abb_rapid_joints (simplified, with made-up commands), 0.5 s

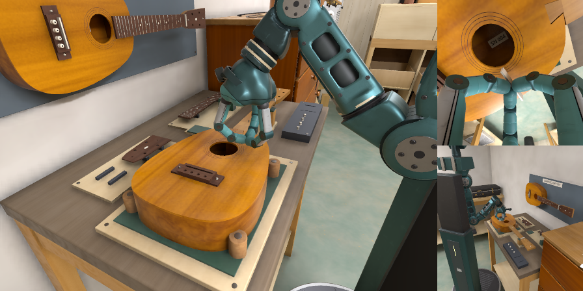R joints 55 -2 138 26 -102 152, 279 -205 101, 0 0 -100, -97 25 0, 3, tips 0 -9 135, 10 6 137, -7 4 136. Torso joints 745. Base. Camera 457 192 343, -25 -83 -50, -95 30 -2
MoveAbsJ [55.2,-2.2,137.9,25.5,-102.3,152.3], v10, fine, tool0;
g_MoveTo 2.9;
Set_thumb [0.0,-9.0,134.9];
Set_index [10.3,6.0,136.7];
Set_middle [-7.2,4.1,136.1];
Set_torso [744.6];
Set_base [0.0,0.0,0.0];

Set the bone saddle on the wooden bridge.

MoveAbsJ [34.4,4.3,129.5,13.2,-95.4,166.0], v300, fine, tool0;
g_MoveTo 0.0;
Set_thumb [0.0,-8.0,134.3];
Set_index [5.9,3.3,133.8];
Set_middle [-3.7,2.2,133.7];
Set_base [-0.1,0.0,0.0];
